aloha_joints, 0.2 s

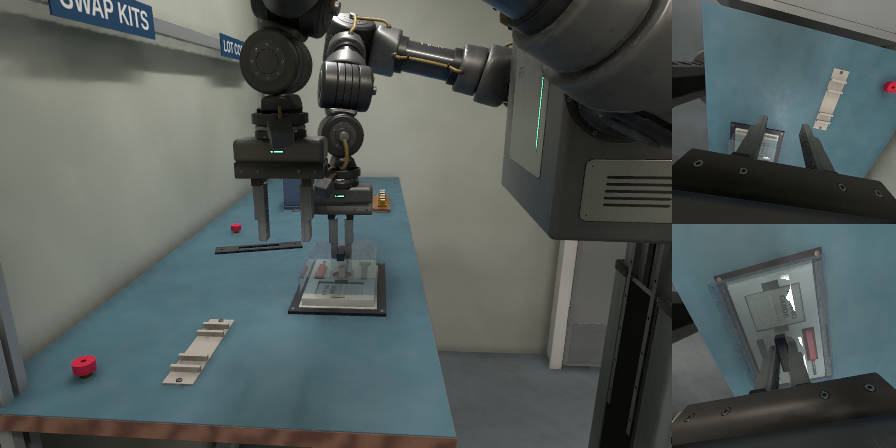R joints 106 5 -111 114 -66 7 103, 423 -43 71, 0 0 -100, 100 8 0, 13. L joints 119 26 -111 119 -71 19 -86, 460 181 173, 0 0 -100, 100 6 0, 45. Torso joints 718. Base. Camera 291 741 344, 17 -95 -27, -98 -17 -2
[2.081, 0.456, -1.938, 2.071, -1.239, 0.337, -1.494, 0.41, 1.846, 0.081, -1.933, 1.984, -1.149, 0.118, 1.798, 0.12, 0.718, 0.000, 0.000, 0.000]

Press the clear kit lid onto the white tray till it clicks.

[2.081, 0.455, -1.938, 2.071, -1.239, 0.337, -1.494, 0.41, 1.838, 0.081, -1.939, 1.986, -1.147, 0.107, 1.794, 0.08, 0.718, 0.000, 0.000, 0.000]
